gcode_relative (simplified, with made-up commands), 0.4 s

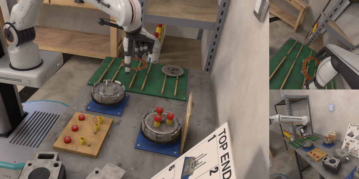R 665 -108 890, 1 1 -100, 23 97 1, 81, tips 21 -2 177, 22 136 179, 9 64 89, -14 61 79, -31 59 72. Camera 804 -1034 1374, -11 82 -56, 98 17 5

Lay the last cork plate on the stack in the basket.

G91 G1 X-26.7 Y-85.3 Z29.9 A-0.1 B0.1 C-14.6 S66.2
M100 (thumb) 1.7 -0.4 0.8
